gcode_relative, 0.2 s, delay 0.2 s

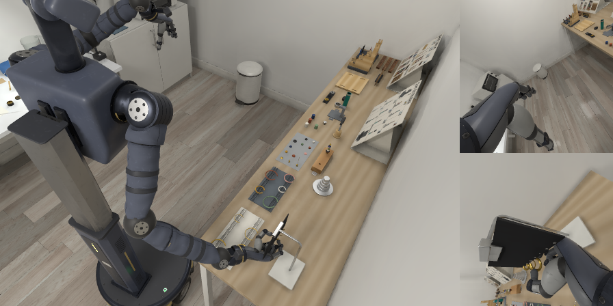R 116 -652 935, 97 -23 10, -17 -89 -42, 15, tips 17 26 107, 17 67 108, 6 45 65, -10 42 57, -22 41 52. L 546 43 1322, 0 0 -100, -100 0 0, 96, tips 15 12 123, 21 -106 124, 4 -106 125, -13 -107 122, -28 -104 102. Base. Camera -421 -689 1945, 61 27 -74, 43 -90 3

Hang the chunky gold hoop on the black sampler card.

T1 G91 G1 X-0.1 Y-1.3 Z0.0 A-0.2 B0.1 C0.1 S0.0
